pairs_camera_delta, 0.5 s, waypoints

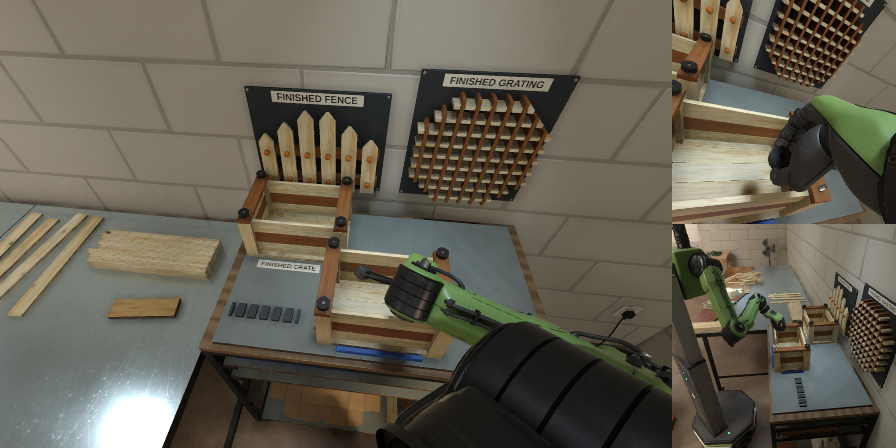R 144 135 677, -7 58 81, 56 -65 51, 24, tips 14 25 124, 23 64 125, 6 64 125, -10 43 56. Base. Head -35 47. Camera 1685, 0 -68 -73

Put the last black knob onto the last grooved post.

position x=+0 y=+0 z=+0 rotation rx=-0.2 ry=-0.1 rz=-0.1 grip=-14 thumb thumb_x=+0 thumb_y=+13 thumb_z=-3 index index_x=-1 index_y=-6 index_z=-1 middle middle_x=+0 middle_y=-7 middle_z=-2 ring ring_x=+0 ring_y=-1 ring_z=+1 | base forward=+0 left=+0 turn_left=-3.0
